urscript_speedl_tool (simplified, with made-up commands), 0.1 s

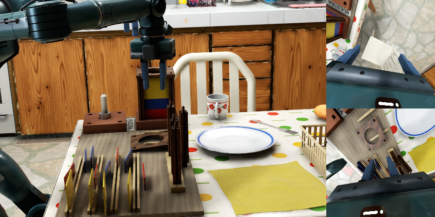R -34 324 1309, 0 100 3, 97 0 -24, 34. L -125 253 1836, 1 100 0, -31 0 95, 110. Base. Camera 532, -1 29 96, 100 3 0

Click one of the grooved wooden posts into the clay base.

right: speedl(in_tool([-0.138, 0.118, 0.002, 0.03, -0.05, -0.63]), a=5)
right: rq_move(175)
left: speedl(in_tool([0.000, 0.000, 0.000, 0.00, 0.00, 0.00]), a=5)
left: rq_move(0)
set_base([0.000, 0.000, 0.00])
